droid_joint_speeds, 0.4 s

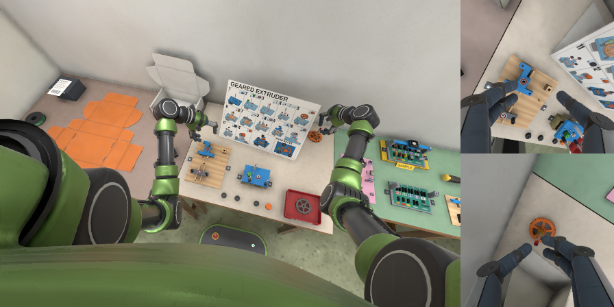R joints 15 28 69 41 -65 123, 706 -304 96, 15 10 -98, -81 -56 -18, 15, tips 0 -17 145, 12 16 147, -12 16 147. L joints 16 4 106 53 -93 112, 524 221 128, 11 -22 -97, 44 -87 24, 60, tips 0 39 145, 12 -38 146, -12 -38 147. Torso joints 726. Base. Head 13 63. Camera 96 14 861, 44 10 -89, 22 -98 0

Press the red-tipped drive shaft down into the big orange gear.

[0.07, -0.09, 0.03, 0.16, 0.05, -0.15, 0.88, 0.000, 0.000, 0.000, 0.000, 0.000, 0.000, 0.000, 0.000, 0.000, 0.00, 0.00, 0.00, 0.00, 0.00, 0.00, 0.52, 0.000, 0.000, 0.000, 0.000, 0.000, 0.000, 0.000, 0.000, 0.000, 0.000, 0.000, 0.000, 0.000, 0.00, 0.00]
